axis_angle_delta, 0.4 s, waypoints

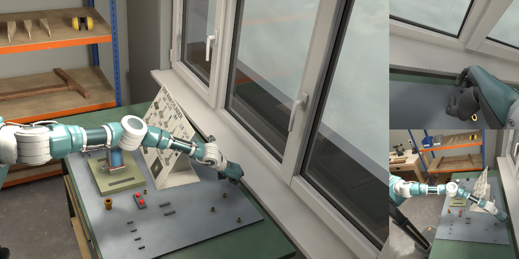R 359 -832 823, 27 -1 -96, -1 -100 1, 14, tips 17 26 106, 17 67 108, 7 44 74, -10 40 66, -21 39 59. Base. Camera -884 -515 1920, 82 -10 -56, -9 -99 6

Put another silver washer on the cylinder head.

position: 0.1 0.0 -1.9; gripper: 1.5; thumb: 0.1 0.0 0.0; index: 0.0 0.0 0.0; middle: 0.0 0.0 -0.1; ring: 0.0 0.0 0.0; little: 0.0 0.0 0.0
base: 0.0 0.0 0.0
